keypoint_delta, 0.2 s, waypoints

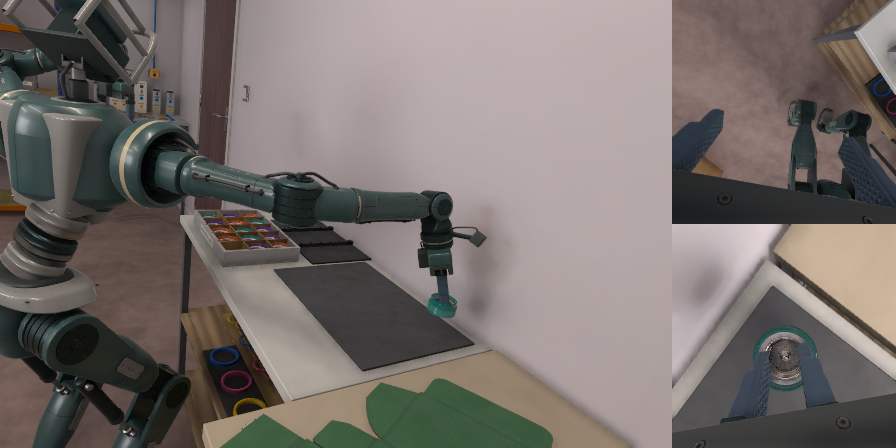R 301 397 855, 31 95 -6, -18 0 -98, 27. L -670 198 1382, 0 100 0, 90 0 -43, 110. Base. Camera 499, 4 30 95, 99 -15 0

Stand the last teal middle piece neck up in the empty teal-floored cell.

R413492546498502507495502492 L500500500 B500500500
